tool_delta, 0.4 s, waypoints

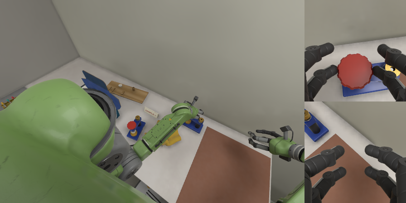R 513 578 240, -15 71 69, 98 0 21, 28, tips 18 -22 147, 18 22 146, -18 22 147, -18 -22 147. L 260 632 438, 51 66 54, 73 0 -69, 61, tips 18 39 146, 18 -38 147, -18 -34 146, -18 34 146. Base. Head 39 51. Camera 1646, 0 78 62, 100 0 0

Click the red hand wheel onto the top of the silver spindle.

R500500500500500500501t500500500i500500500m500500500r500500500 L508499493500500500493t500494500i500506500m500501500r500499500
